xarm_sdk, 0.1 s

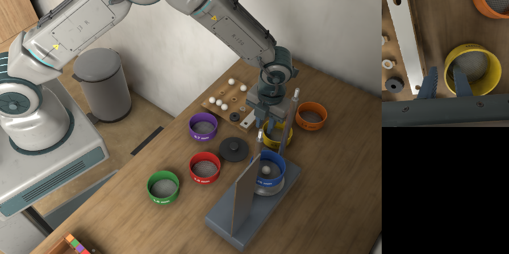R 554 -312 27, 0 0 -100, 22 -98 0, 25. Base. Camera 58 -698 822, 33 51 -79, 80 -60 -5
arm.set_servo_cartesian([554.0, -311.5, 27.1, -179.9, 0.0, 12.8])
arm.set_gripper_position(191)
base.move(0.0, 0.0, 0.0)

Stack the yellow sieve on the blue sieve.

arm.set_servo_cartesian([554.1, -311.6, 27.0, -179.9, 0.0, 12.8])
arm.set_gripper_position(2)
base.move(-0.2, 0.0, 0.0)
